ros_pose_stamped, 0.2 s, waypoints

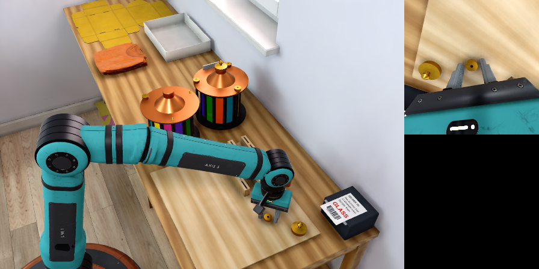R 648 -285 26, 0 1 -100, -59 81 1, 38. Camera 84 -806 1072, 39 62 -68, 83 -56 -3
pose: {position: {x: 0.6482, y: -0.2854, z: 0.0257}, orientation: {x: -0.309, y: 0.951, z: 0.003, w: 0.000}}
gripper: {position: 0.0379}

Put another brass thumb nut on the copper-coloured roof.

pose: {position: {x: 0.6483, y: -0.2854, z: 0.0255}, orientation: {x: -0.309, y: 0.951, z: 0.004, w: 0.000}}
gripper: {position: 0.0000}
